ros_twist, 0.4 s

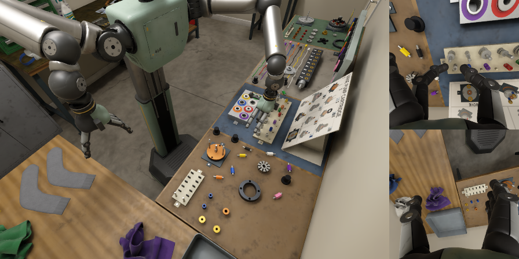R 325 -456 1267, 0 0 -100, 0 100 0, 126, tips 0 -75 145, 23 74 147, 0 74 147, -23 74 147. L 578 180 1002, -1 -5 -100, -1 100 -5, 21, tips 0 21 145, 23 -103 129, 0 -19 147, -23 -102 129. Base. Camera 822 -515 1789, -46 42 -78, 73 68 -6

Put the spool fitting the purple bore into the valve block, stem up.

right_twist: {linear: {x: 0.000, y: -0.001, z: 0.000}, angular: {x: 0.00, y: 0.00, z: 0.00}}
right_gripper: {position: 0.126}
right_thumb: {thumb_x: 0.000, thumb_y: 0.000, thumb_z: 0.000}
right_index: {index_x: 0.000, index_y: 0.000, index_z: 0.000}
right_middle: {middle_x: 0.000, middle_y: 0.000, middle_z: 0.000}
right_ring: {ring_x: 0.000, ring_y: 0.000, ring_z: 0.000}
left_twist: {linear: {x: 0.026, y: -0.027, z: -0.062}, angular: {x: 0.00, y: 0.00, z: -0.02}}
left_gripper: {position: 0.022}
left_thumb: {thumb_x: 0.000, thumb_y: 0.000, thumb_z: 0.000}
left_index: {index_x: 0.000, index_y: 0.000, index_z: 0.000}
left_middle: {middle_x: 0.000, middle_y: 0.000, middle_z: 0.000}
left_ring: {ring_x: 0.000, ring_y: 0.000, ring_z: 0.000}
cmd_vel: {linear: {x: 0.000, y: 0.000}, angular: {z: 0.000}}
